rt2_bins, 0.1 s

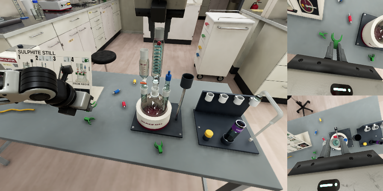R 526 22 399, 50 -2 -87, -4 -100 0, 28. L 412 266 162, 47 -1 -88, -3 -100 0, 12. Base. Head 8 42. Camera 123 12 515, 74 10 -67, 14 -99 0

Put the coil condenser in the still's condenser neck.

0 128 129 126 128 128 128 254 128 128 128 128 128 128 255 128 128 128 128 128
